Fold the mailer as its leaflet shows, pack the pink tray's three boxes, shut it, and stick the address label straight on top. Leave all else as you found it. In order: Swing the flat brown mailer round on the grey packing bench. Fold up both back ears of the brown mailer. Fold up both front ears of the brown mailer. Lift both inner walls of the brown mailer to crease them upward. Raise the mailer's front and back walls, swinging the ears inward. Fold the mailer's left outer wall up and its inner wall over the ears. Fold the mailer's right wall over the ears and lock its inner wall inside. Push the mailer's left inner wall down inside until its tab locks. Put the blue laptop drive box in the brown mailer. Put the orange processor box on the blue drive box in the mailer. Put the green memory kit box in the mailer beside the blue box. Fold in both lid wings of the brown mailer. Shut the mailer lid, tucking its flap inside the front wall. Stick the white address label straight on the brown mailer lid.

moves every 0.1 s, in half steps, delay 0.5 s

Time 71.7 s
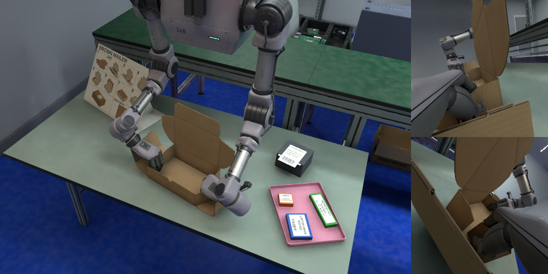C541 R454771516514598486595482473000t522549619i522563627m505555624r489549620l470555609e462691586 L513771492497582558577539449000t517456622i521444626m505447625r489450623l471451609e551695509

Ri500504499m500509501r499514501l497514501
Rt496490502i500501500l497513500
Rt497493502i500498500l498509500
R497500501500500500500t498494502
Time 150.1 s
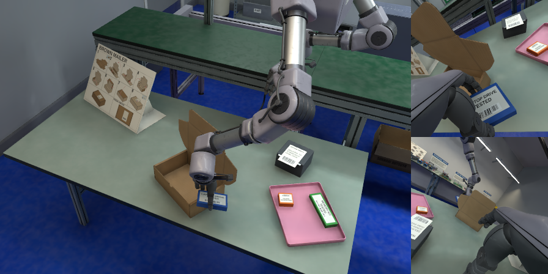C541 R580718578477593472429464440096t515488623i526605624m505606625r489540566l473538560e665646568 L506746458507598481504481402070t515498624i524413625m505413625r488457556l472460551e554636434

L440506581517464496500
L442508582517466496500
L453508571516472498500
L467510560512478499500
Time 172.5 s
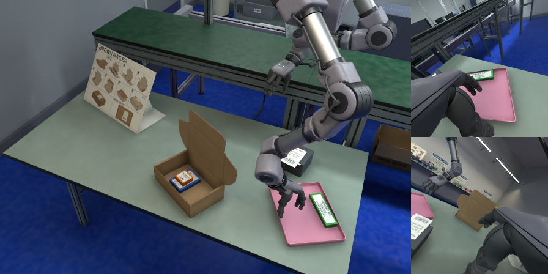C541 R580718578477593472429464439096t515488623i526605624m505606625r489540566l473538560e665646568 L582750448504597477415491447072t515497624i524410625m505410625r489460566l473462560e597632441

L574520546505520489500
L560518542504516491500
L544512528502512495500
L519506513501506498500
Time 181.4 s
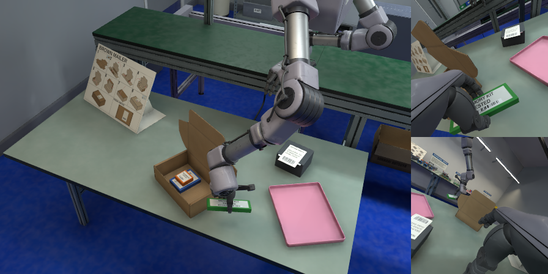C541 R580718578476593472429464440096t515488623i526605624m505606625r489540566l473538560e665646568 L520746452512599492514490402042t515481624i523425625m505424625r488458556l472460552e557629430

L433506573513466499500
L445508565512470499500
L478514549507482499500
L508520536
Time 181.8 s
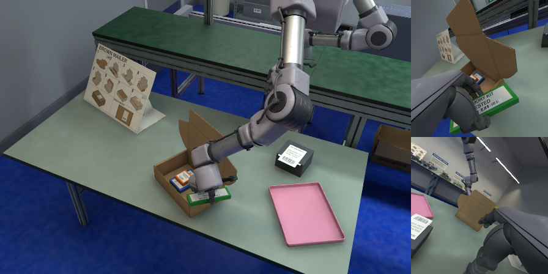C541 R580718578477593472429464440096t515488623i526605624m505606625r489540566l473538560e665646568 L504746463514599504540498408042t515481624i523425625m505424625r488458556l472460552e554636435

L525530526502498501500
L524538519
L517550512
L508560506
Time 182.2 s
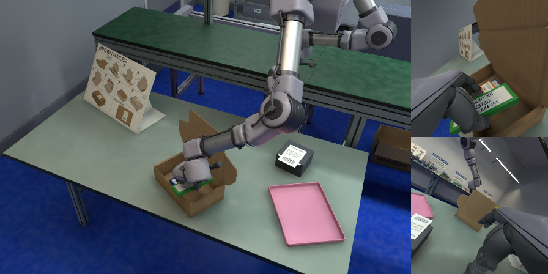C541 R580718579477593472429464439096t515488623i526605624m505606625r489540566l473538560e665646568 L492748477513598516559505420042t515481624i523425625m505424625r488458556l472460552e553643441

L503562503
L504558502
L502546501
L502536501
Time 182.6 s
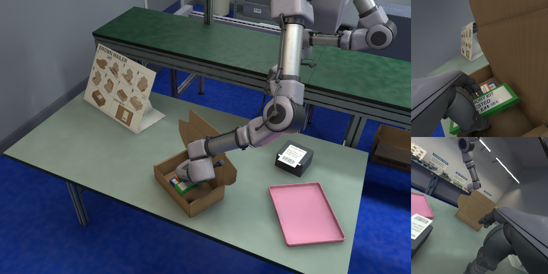C541 R580718579477593472429464439096t515488623i526605624m505606625r489540566l473538560e665646568 L496755483513598518562507422042t515481624i523425625m505424625r488458556l472460552e556652449

L504526502
L502516501
L502508501
hold
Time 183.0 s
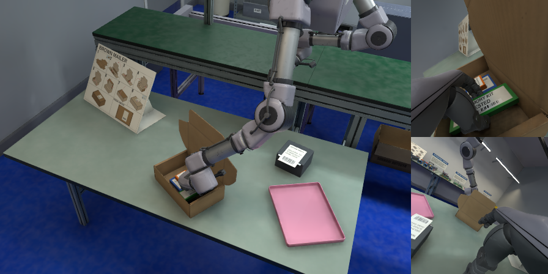C541 R580718579477593472429464439096t515488623i526605624m505606625r489540566l473538560e665646568 L497767484513597518562507422042t515481624i523425625m505424625r488458556l472460552e552658458

hold
R516490494492504494500t500503501i500497501m500496500 L502504501t501493499i500504499m500503499
R530478487479508489500t500506501i499493501m500493500 Lt499500500i500501500m500501500
R528468491469518482500t500510501i499490501m500490500 Lt500501500i500499500m500499500
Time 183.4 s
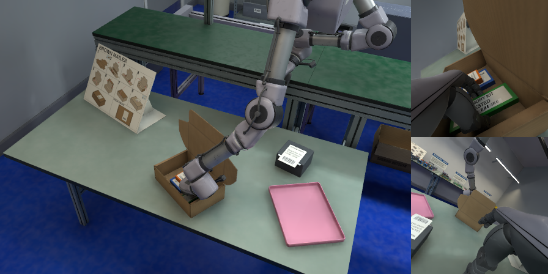C541 R580718578477593472429464440096t515488623i526605624m505606625r489540566l473538560e665646568 L497773484513598518562507422042t515481624i523425625m505425625r488458556l472460552e546661464

R514460502463528479500t500511500i499490500m500489500 Lm500499500
R485464524468536484500t500511500i499490499m500489500 Lt500501500i500499500m500499500
R457474549476540490500t500511500i499490500m500489500 L503500499t500502500i500499500m500498500
R434478565484540497500t500511500i499490500m500489500 L501490498t500507500i500495500m500495500
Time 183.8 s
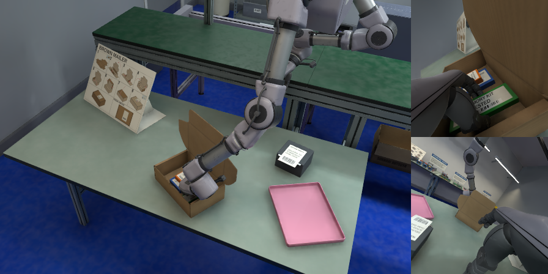C541 R582716577479592468427463443096t515489623i526604625m505604625r489540566l473538560e668644570 L497773484513598518562507422042t515481624i523425625m505424625r488458556l472460552e546661465

R428480569491536505500t500511500i499489500m500488500 L499476497t500511500i501491500m500490500r500501505l500501504
R438482556497530507500t500511500i499489500m500488500 L497460497t500511500i501490500m500490500r500502506l500502505
R456486540499522506500t500506500i499494500m500493500 L497450497t500507500i501494500m500494500r500502506l501502506
R478494521500512504500t501508499i500496499m500497499r500500499l500500499 L497444497t500502500r500501505l500501504
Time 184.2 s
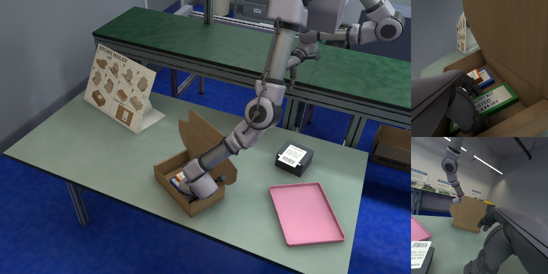C541 R582709579481585451412462470073t515503624i524590625m505591625r489540566l473538560e675642580 L497773484513598518562506422044t515482624i523423625m505423625r488458556l472460552e546661464

R490498509t500498500i500499500m500499500r500499500 L495440496r500500504
Rt500501500i500497500m500497500 L490440493
Ri500500501m500500501 L484442491l500500501
Rt501516498i500494499m500494499r500501498l500500499 L481452503504504500500
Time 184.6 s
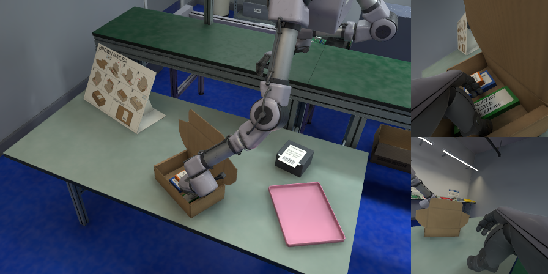C541 R568704592467581451409459495046t515516624i523577625m505577625r489540566l473538560e673646586 L496767484513598518562506422065t515493624i524414625m505413625r489460561l473462556e553657457

Rt500501500i500499500m500499500r500501500l500500501 L487466520508508497500
Rt500501500i500498500m500499500l500500501 L503474538511510494500
Ri500501501r500500501l500500501 L520478539510510493500
L534492522506506492500
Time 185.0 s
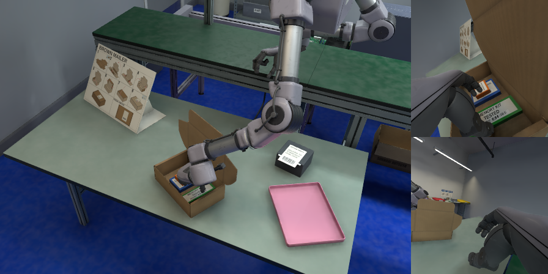C541 R566704594464580452409458498042t515517624i523574625m505574625r489539566l473538559e672647587 L495754483513598518562506422066t515494624i524413625m505412625r489460565l473462559e556649446

L535506505501502492500
L522508499
hold
L500500500
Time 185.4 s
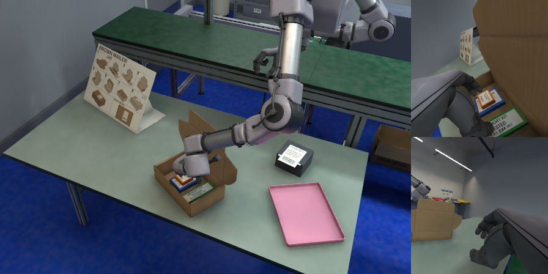C541 R566704594464580453409458498035t515522624i523572625m505572625r489540566l473538560e672647586 L494747488516596522557509419066t515494624i524413625m505412625r489460566l473463559e555647444

hold
hold
B502501505
B506501513
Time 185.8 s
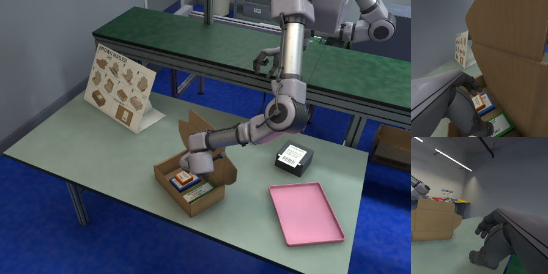C541 R566704594464580453409458498036t515522624i523572626m505572625r489540566l473538560e672647586 L500747490521595523556508418066t515494624i524413625m505412625r489460566l473463559e557647444

B511502522
B515504530
B518505539
B522506547
B525507555
